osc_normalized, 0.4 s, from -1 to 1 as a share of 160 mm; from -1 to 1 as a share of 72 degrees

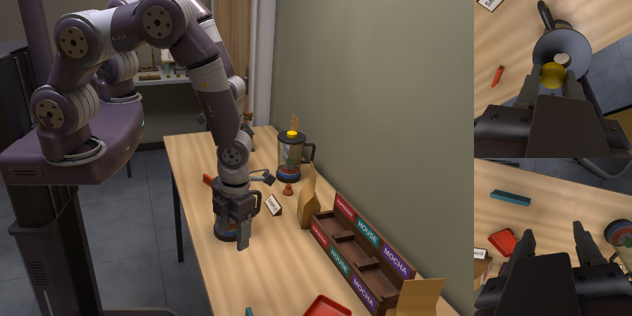R 413 -260 200, -1 0 -100, -62 79 1, 60. L 407 21 238, 0 1 -100, -48 -88 0, 37. Base. Camera 404 -928 746, 2 89 -46, 100 -2 1

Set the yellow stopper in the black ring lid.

[0.001, -0.003, -0.001, 0.000, 0.000, 0.000, -0.27, -0.040, -0.087, -0.049, 0.001, -0.001, -0.003, 0.42, 0.000, 0.000, 0.000]
